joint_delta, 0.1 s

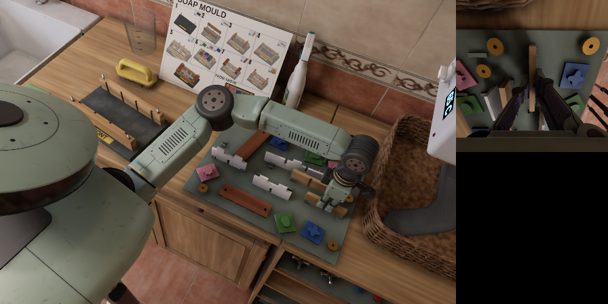R joints 4 108 88 82 72 94 -3, 622 -411 47, 0 0 -100, -99 -12 0, 10. Torso joints 603. Base. Camera 71 -371 911, 50 27 -82, 56 -82 7

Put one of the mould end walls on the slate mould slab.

R501504497497497504501490 B500500500
